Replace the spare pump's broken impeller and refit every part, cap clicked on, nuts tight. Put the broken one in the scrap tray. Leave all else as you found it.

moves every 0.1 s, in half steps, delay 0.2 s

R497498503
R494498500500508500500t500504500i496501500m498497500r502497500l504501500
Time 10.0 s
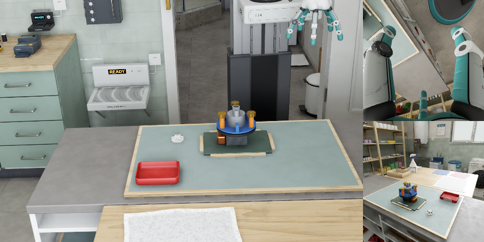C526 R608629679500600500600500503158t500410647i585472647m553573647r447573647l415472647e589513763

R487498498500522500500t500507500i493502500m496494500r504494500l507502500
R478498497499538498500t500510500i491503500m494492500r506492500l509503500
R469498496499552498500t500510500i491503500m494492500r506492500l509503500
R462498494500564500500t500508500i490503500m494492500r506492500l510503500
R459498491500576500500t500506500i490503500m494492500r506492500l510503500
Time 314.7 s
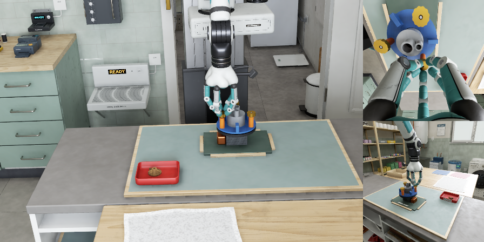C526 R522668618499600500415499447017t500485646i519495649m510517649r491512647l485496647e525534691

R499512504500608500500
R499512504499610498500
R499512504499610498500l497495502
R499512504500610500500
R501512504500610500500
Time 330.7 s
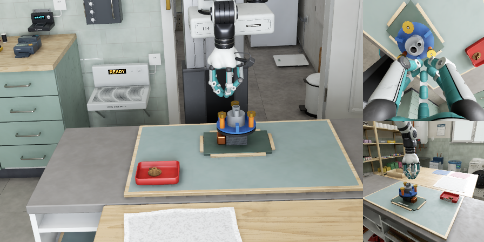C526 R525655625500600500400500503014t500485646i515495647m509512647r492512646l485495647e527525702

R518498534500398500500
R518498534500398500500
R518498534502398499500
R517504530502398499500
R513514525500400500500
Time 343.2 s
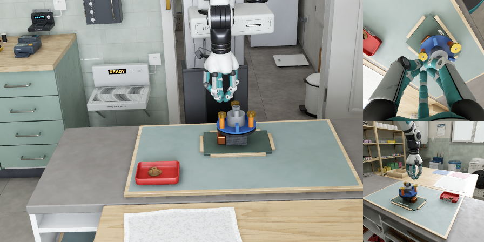C526 R522658619500600500599500486014t500485646i514496646m509512646r491512647l485495646e525529697

R499508503498472501500
hold
R499498503500498500500
hold
hold
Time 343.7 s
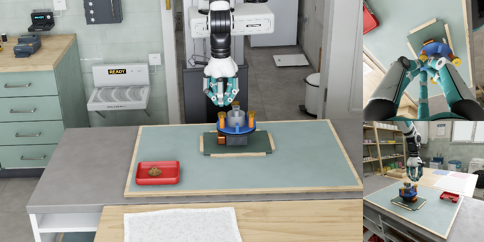C526 R522661619500600500599500517014t500485646i514496646m509512646r491512647l485495646e525530695

R499528503
R499552503
R500552500
R500530500500508500500
R497514503500544500500
R498514505500584500500i501500501m500501501r499501501
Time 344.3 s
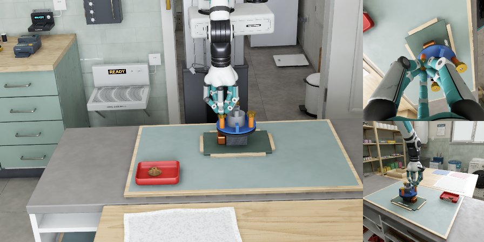C526 R522669618500600500599500517013t500485646i513496646m509512646r492512646l485495646e525534691

R497514503500604500500
R497514503500608500500i502500501
R497514503500610500500r499502501
R498514505500610500500i503501502m501502502r498502502
R498514505500610500500
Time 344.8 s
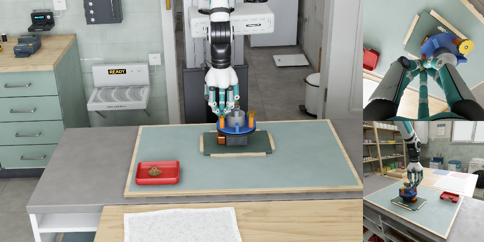C526 R522669618500600500586500450012t500485646i513495646m509511646r492511646l485495646e525535691

R498514505502610499500m501503502r498503502
R498514505502610499500i504502502
R498514505502610499500m501504502r498504502
R499514504502610499500
R499514504503610501500i505502502l501500500
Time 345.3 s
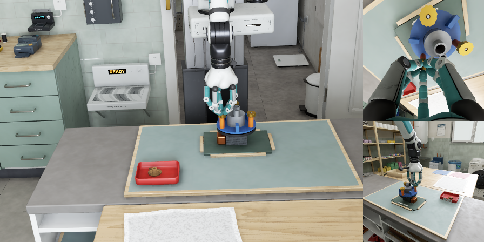C526 R522669618500600499505499400012t500485646i513494646m508510646r492511646l485495646e524535691

R499514504503610501500i506502503m502505503r498505503
R499514504500608500500
R498514505500608500500i507503503m502506503
R498514505502610499500i507503503
R498514505501610497500i507503503m501507503l503500499
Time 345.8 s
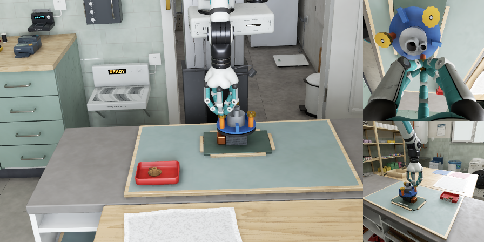C526 R522669618500600500425499434012t500485646i512495646m508510646r492512646l484495647e525535691

R498514505501610497500i507502503r494502503
R500512506502600499500i503501501m500508503l504500499
R500502506502562499500i497499498m499509503
R501492504499524498500i496498498m499500499l506498498
Rm499496498r491501504
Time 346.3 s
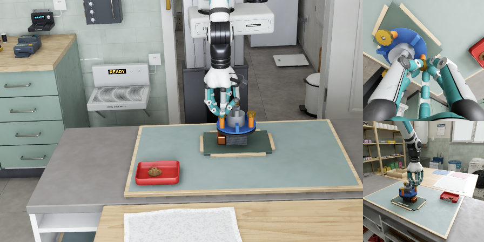C526 R521669618500600500406500533015t500485646i519497649m510514648r497514646l483497647e525535691

R499494504r496499501l504499498
Ri499500500r501497498l499500500
Rr504498497l498500501
R498496501500498500500
R498484501500492500500
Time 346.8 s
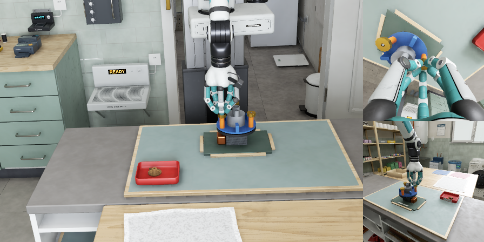C526 R522668619500600500409500543017t500485646i515495647m509513647r488514648l488495646e525534692

R499472504500480500500l499500500
R505464513500460500500
R511464524500440500500
R521470537500422500500
R530478549500410500500
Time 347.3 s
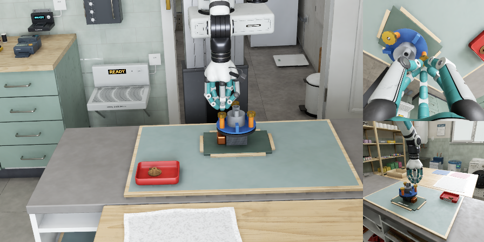C526 R522663620500600500404500528015t500485646i515495647m509513647r491513646l486495646e525531695

R535488558500404500500
R533496558500404500500
R529500553500414500500
R523502543502428499500
R516508528502446499500
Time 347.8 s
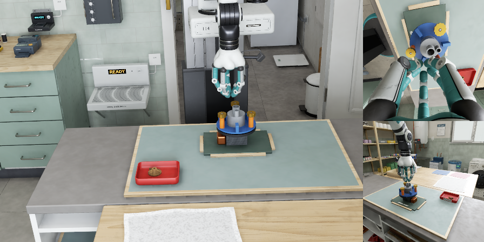C526 R530659632500600499414500450015t500485646i515495647m509513647r491513646l486495646e528524704

R508512516500464500500
R501508508500484500500
hold
hold
R499502503
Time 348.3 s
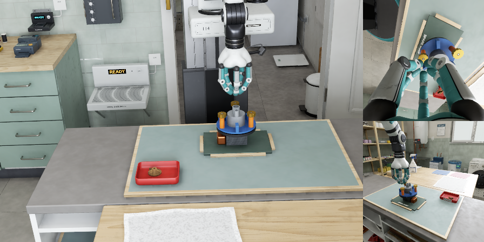C526 R534661638500600500443500418015t500485646i515495647m509513647r491513646l486495646e530522707

R499526503
R499550503
R498550501
R499532503500506500500
R498514505500538500500
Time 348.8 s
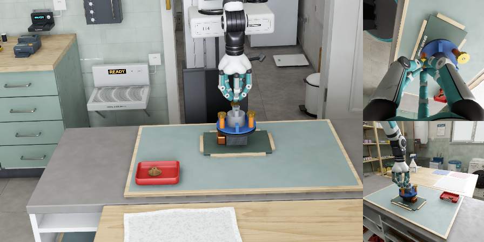C526 R534668639500600500443500418015t500485646i515495647m509513647r491513646l486495646e530525703

R498512505500576500500r500499500
R497512503500594500500
R497512503500598500500i503501502l500496502
R497512503500600500500i504502502m499500500l500495502
R497512503500600500500i504504502m498500500
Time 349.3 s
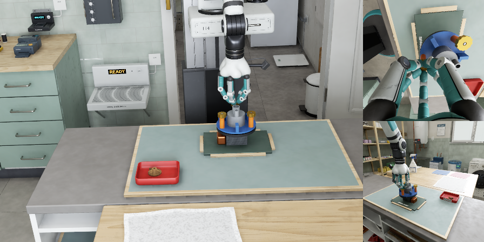C526 R534669638500600500409500458015t500485646i512493645m510512647r491513647l486499645e530526701

R497512503500600500500m499500500l499494503
R497512503500600500500i506505503l498493503
R499512503500600500500i506504503l498492503
R499512503502600499500i507505503l497491503
R497512503502600499500l496490504
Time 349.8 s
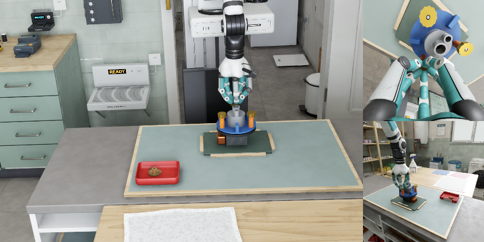C526 R534669638500600499411500545015t500485647i511492645m510511647r492513647l487501645e530526701

R497510503500592500500i509506504m497501500l496489504
R498500505500560500500i509506504
R498492505i510507504m497501499r499497500l495489504
R497492503m499500500r500499500
Ri501499500m501500500l497499501
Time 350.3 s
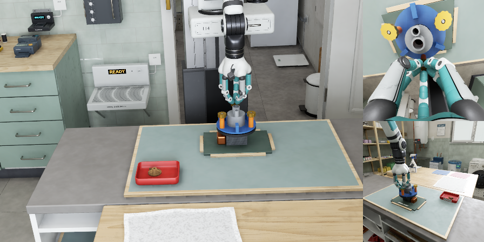C526 R534669638500600500461500592014t500485647i515498647m508512647r491512647l487492647e530526701

Ri496496498l501506498
Ri495496498l502507498
R499496503t500499500i498497498m501501500r499501500l501504498
R499484503t500495500i503498499m503504500r497504500l497501499
R499470503t500492500i507497500m505506500r495507500l493498499
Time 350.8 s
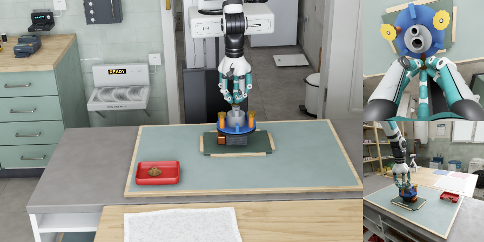C526 R534668639500600500462500592014t500485646i516496647m508512647r491512647l485494647e530525702

R499454503t500490500i510496500m507508500r494509500l490497500
R499444503t500489500i511496500m507509500r493510500l489497500
R496434501t500489500i511496500m507510500r493510500l488497500
R497430503t500489500i511496500m507510500r493510500l488496500
R495434504t500489500i511496500m507510500r493510500l488496500
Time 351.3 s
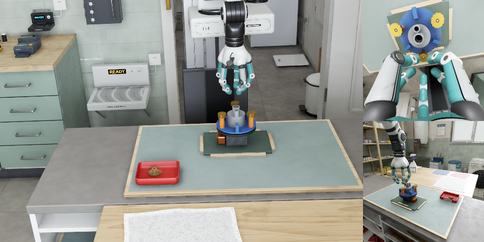C526 R534658639500600500462500592039t500472646i526491646m516522646r484522646l474492646e530521708

R494446506t500489500i511497500m507510500r493510500l489496500
R494462506t500489500i511497500m507510500r493509500l489496500
R494474508r495507500
R494486506
Ri502499500
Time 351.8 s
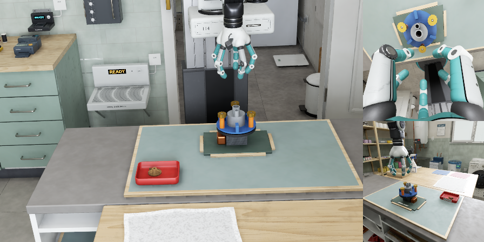C526 R533644640500600500462500592074t500455646i542486646m526536646r473536647l457486646e529516718

hold
hold
hold
hold
hold
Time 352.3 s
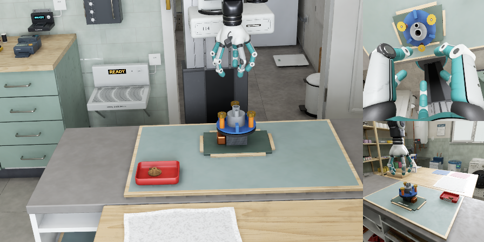C526 R533643640500600500462500592080t500452646i545485646m528539646r471539647l455485646e529515719

hold
hold
hold
hold
hold
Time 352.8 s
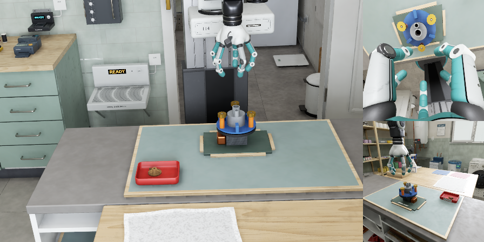C526 R533643640500600500462500592080t500452646i545485646m528539646r471539647l455485646e529515719

done
